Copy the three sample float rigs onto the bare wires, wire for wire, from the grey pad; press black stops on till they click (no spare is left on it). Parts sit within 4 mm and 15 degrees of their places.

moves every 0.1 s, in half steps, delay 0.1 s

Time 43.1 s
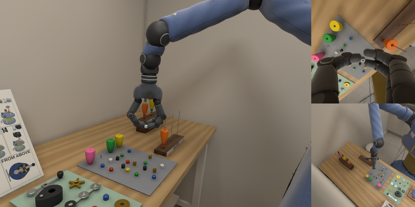C513 R497564441499600500599500515005t500485659i515510660m485514660e594430460

R537458520500536498500
R537460520500536500500m500499499
R541464523500536500500
R545468525500534498500e549492508
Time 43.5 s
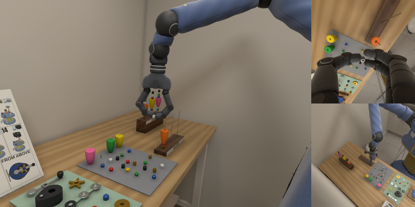C513 R505555446499600500599501487004t500484659i515510660m485513660e606427462

R547474526500536498500e547494508
R543480523500536498500e547500511
R532496517500528498500
R517508509500520498500
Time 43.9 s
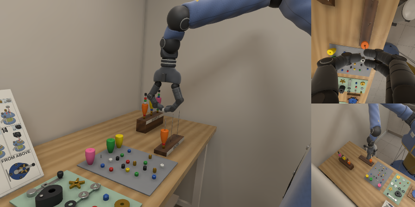C513 R515549451499600500592501461005t500485659i515510660m485514660e617425464

R506508501
R500502498
hold
hold
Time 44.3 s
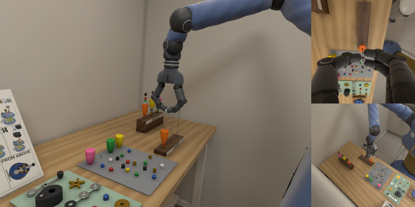C513 R517551453500600500588500453005t500485659i515510660m485514660e619427466

R499514496
R498532498
R498532498
R498522498
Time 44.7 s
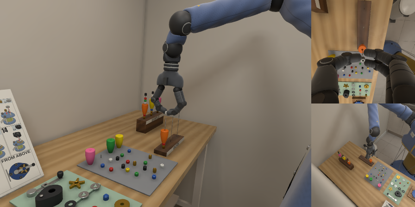C513 R517555453500600500588500453005t500485659i515510660m485514660e618429467

R501520496
R501522496
R501534496e492520511
R498546498e488526514
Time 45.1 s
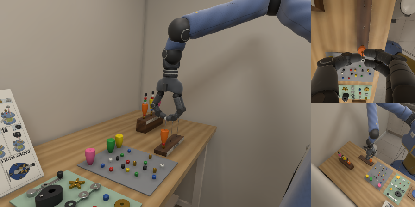C513 R517560453500600500588500453005t500484659i515510660m485513660e617432469

R499546496e488530514
R500534498e494524513
R500514498
R501502496
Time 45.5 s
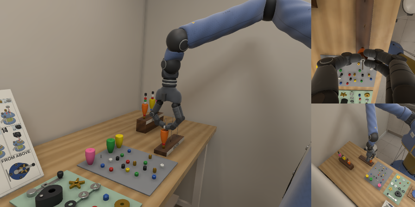C513 R517570453500600500588500453005t500484659i515510660m485513660e614437471

hold
hold
hold
hold
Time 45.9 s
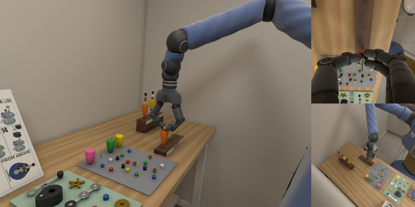C513 R517570453500600500588500453005t500484659i515510660m485513660e614437471

Rt500499500i500501500m500501500
Rt500497500i500503500m500502500
Rt500496500i500504500m500504500
Rt500496500i500504500m500504500
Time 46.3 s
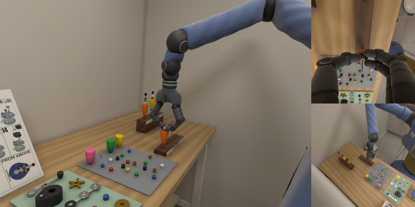C513 R517570453500600500588500453007t500483659i515511660m485514660e614437471

Rt500499500i500505500m500502500
Rm500501500
R498494498
R498478498
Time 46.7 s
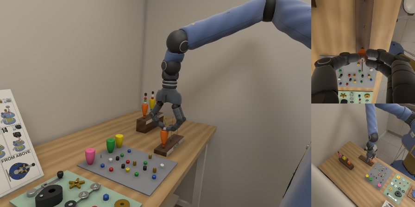C513 R517570453500600500588500453014t500480659i515516660m485517660e614437471

R499460496
R501440496
R499430494e515464480
R482444471e493470479
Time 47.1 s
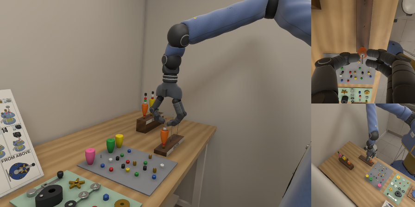C513 R517563453500600500588500453014t500481659i515517660m485518660e616434469

R464470446e464486482
R454508430500498500500e441504489
R451536423500494500500
R455554424500492500500
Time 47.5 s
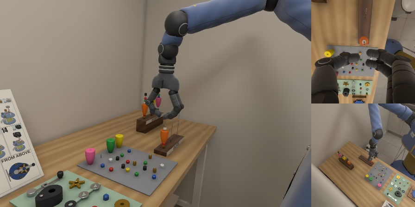C513 R511557443500600500589500454014t500481659i515517660m485518660e610429465

R460564431500490500500
R467576440500488500500
R471582451500488502500e435552502
R479582466500490502500e448550506
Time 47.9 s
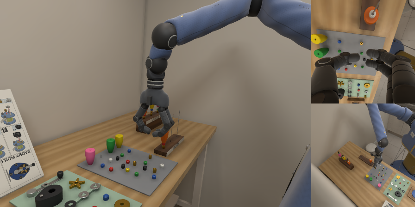C513 R502571429501600501592500460014t500481659i515517660m485518660e592437464

R489574480500490502500e462550508
R496556489500492502500e478540511
R499536494500494502500
R501516496
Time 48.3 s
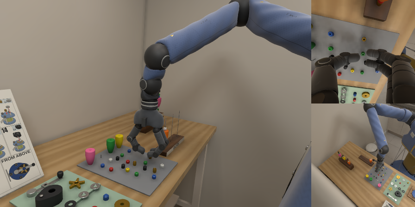C513 R499587424500600500594500467014t500481659i515517660m485518660e583446465

R500502498500498500500
hold
hold
R498508498
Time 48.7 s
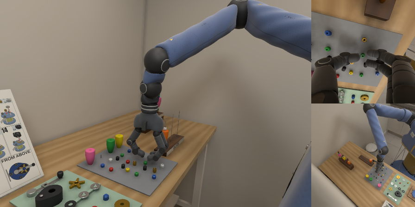C513 R499589424500600500595500469014t500481659i515517660m485518660e582448465

R501518496
R501522496
R500520498
R498516498
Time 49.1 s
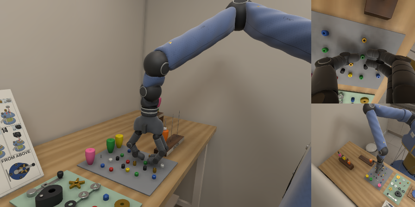C513 R499593424500600500595500469014t500481659i515517660m485518660e581450466

R498510498
hold
hold
Rt500505500i500496500m500496500
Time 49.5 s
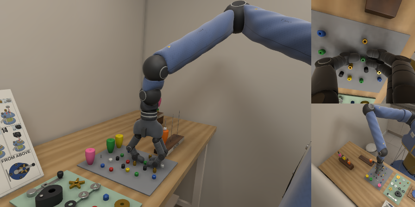C513 R499595424500600500595500469014t500481659i515517660m485518660e580452466

Rt500506500i500495500m500495500
Rm500495500
Rt500499500i500495500m500499500
Ri500495500m500501500
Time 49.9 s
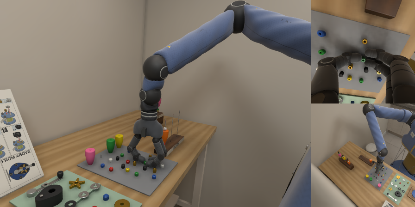C513 R499595424500600500595500469006t500485659i515513660m485514660e581452466

Ri500495500
Rt500501500i500501500m500499500
Ri500502500
Rm500498500
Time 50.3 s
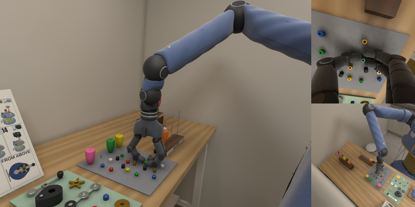C513 R499595424500600500595500469005t500484659i515509660m485515660e581452466

R501490496
R500478498
R500462498t500501499m500498499
R500446500i500499500e516466490
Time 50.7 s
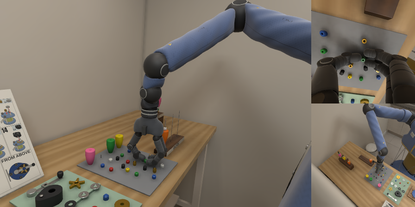C513 R499593424500600500595500469006t500484659i515511660m485514661e581451466

R507426509500502500500e532452491
R513414518500506500500
R522410530500508500500t500501500
R526414541500508498500
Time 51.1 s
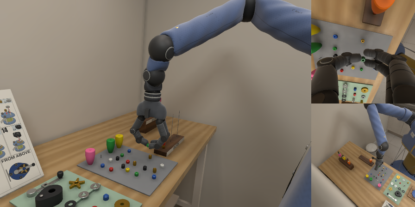C513 R501576427499600500594501466005t500484658i515510660m485514660e589441465

R529420549500508498500e563458498
R532424554500510498500e567460498
R537430559500510498500e569466501
R539436563500508498500e568472503
